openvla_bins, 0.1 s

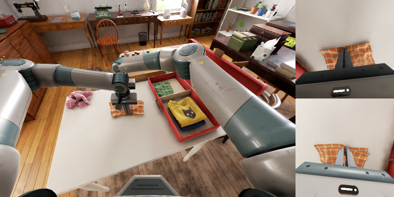R -137 18 749, 1 72 70, 100 -4 3, 9. L -122 85 689, -1 59 81, -100 4 -4, 3. Base. Head 0 48. Camera 585, 0 -67 -75

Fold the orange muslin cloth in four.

128 126 126 128 128 128 9 128 126 126 128 128 128 0 128 128 128 128 128
